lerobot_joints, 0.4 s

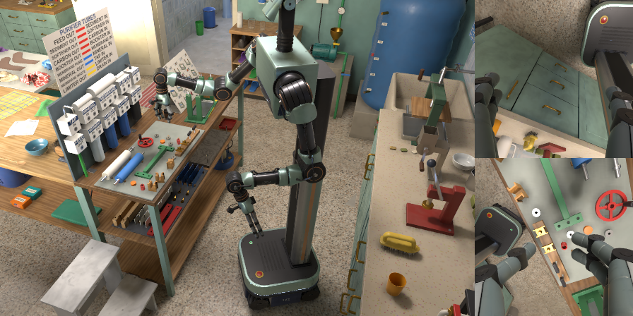R joints 32 17 78 20 -109 48, 574 -352 239, 4 6 -100, 64 -77 -2, 44, tips 0 -31 146, 12 29 146, -12 30 147. L joints -20 9 109 -1 -111 90, 225 310 77, -36 17 -92, -5 -99 -16, 126, tips 0 75 145, 12 -74 147, -12 -74 147. Torso joints 934. Base. Camera 486 1363 1293, -13 -77 -62, -98 18 -1
{"right_j1.pos": 32.1, "right_j2.pos": 17.5, "right_j3.pos": 78.3, "right_j4.pos": 19.5, "right_j5.pos": -108.7, "right_j6.pos": 47.7, "right_grip.pos": 35, "right_thumb_x.pos": 0.0, "right_thumb_y.pos": -31.2, "right_thumb_z.pos": 145.6, "right_index_x.pos": 11.5, "right_index_y.pos": 29.4, "right_index_z.pos": 146.2, "right_middle_x.pos": -11.5, "right_middle_y.pos": 29.8, "right_middle_z.pos": 146.5, "left_j1.pos": -19.6, "left_j2.pos": 8.7, "left_j3.pos": 109.2, "left_j4.pos": -0.9, "left_j5.pos": -111.0, "left_j6.pos": 89.9, "left_grip.pos": 100, "left_thumb_x.pos": 0.0, "left_thumb_y.pos": 75.1, "left_thumb_z.pos": 145.4, "left_index_x.pos": 11.5, "left_index_y.pos": -74.1, "left_index_z.pos": 146.5, "left_middle_x.pos": -11.5, "left_middle_y.pos": -74.1, "left_middle_z.pos": 146.5, "t1.pos": 934.1, "forward.pos": 0.0, "left.pos": 0.0, "turn_left.pos": 0.0}

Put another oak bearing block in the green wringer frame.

{"right_j1.pos": 32.1, "right_j2.pos": 17.6, "right_j3.pos": 78.2, "right_j4.pos": 19.7, "right_j5.pos": -108.6, "right_j6.pos": 47.6, "right_grip.pos": 35, "right_thumb_x.pos": 0.0, "right_thumb_y.pos": -31.0, "right_thumb_z.pos": 144.9, "right_index_x.pos": 11.5, "right_index_y.pos": 29.5, "right_index_z.pos": 146.2, "right_middle_x.pos": -11.5, "right_middle_y.pos": 29.1, "right_middle_z.pos": 146.4, "left_j1.pos": -19.7, "left_j2.pos": 8.5, "left_j3.pos": 109.3, "left_j4.pos": -1.2, "left_j5.pos": -111.1, "left_j6.pos": 89.8, "left_grip.pos": 100, "left_thumb_x.pos": 0.0, "left_thumb_y.pos": 75.2, "left_thumb_z.pos": 145.4, "left_index_x.pos": 11.5, "left_index_y.pos": -74.1, "left_index_z.pos": 146.5, "left_middle_x.pos": -11.5, "left_middle_y.pos": -74.1, "left_middle_z.pos": 146.5, "t1.pos": 934.1, "forward.pos": 0.0, "left.pos": 0.5, "turn_left.pos": 0.0}
